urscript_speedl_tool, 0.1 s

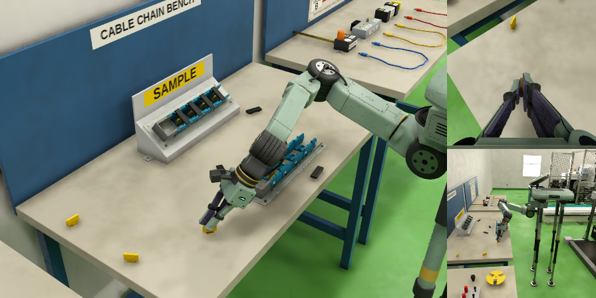R -33 869 963, -56 82 -13, -23 0 97, 4. Base. Camera 930, 0 56 83, 100 0 0

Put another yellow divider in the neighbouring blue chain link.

speedl(in_tool([-0.070, 0.132, -0.160, 0.20, 0.00, -0.29]), a=5)
rq_move(255)
set_base([0.000, 0.000, 0.00])
